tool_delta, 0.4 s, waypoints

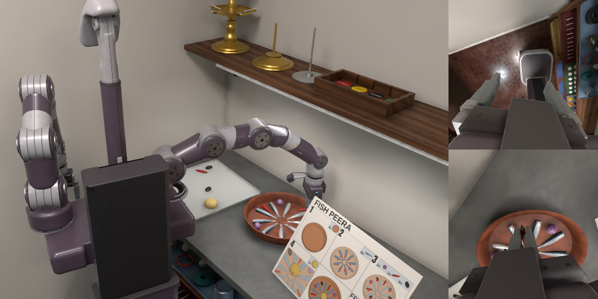R 361 1054 1458, -1 100 1, 11 1 -99, 11. L -551 981 1363, 0 100 0, 98 0 20, 94. Base. Camera 1118, 1 48 88, 100 -3 0

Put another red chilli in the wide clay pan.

R500500516500500498498 L500500500500500499500 B500500500
